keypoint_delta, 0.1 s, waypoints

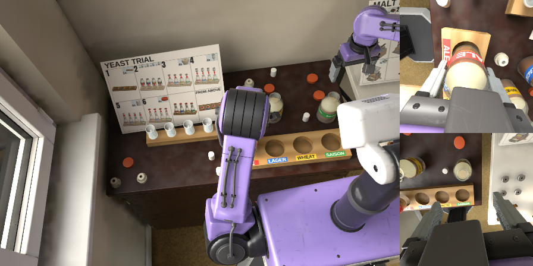R 361 908 661, 0 100 0, 99 0 17, 94. L 44 1076 529, 0 100 1, -1 -1 100, 68. Base. Camera 1193, -10 88 47, 99 11 0

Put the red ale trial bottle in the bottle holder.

R500500500 L500509499499500491499500511 B500500500
